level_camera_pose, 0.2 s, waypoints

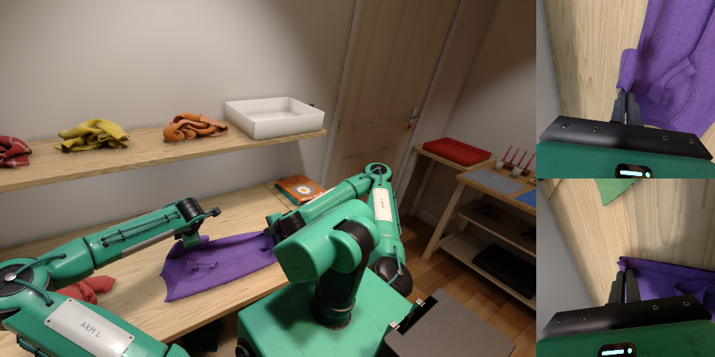R 44 725 816, -36 72 60, 38 70 -61, 4. L -231 665 681, -20 89 40, 41 45 -80, 4. Base. Camera 757, 3 51 86, 100 -7 0
R511681454464572560538570439004 L442666420480589540541545420004 B500500500

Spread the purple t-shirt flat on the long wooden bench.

R511681454464572559538570439006 L446667414479589541541546421006 B500501500
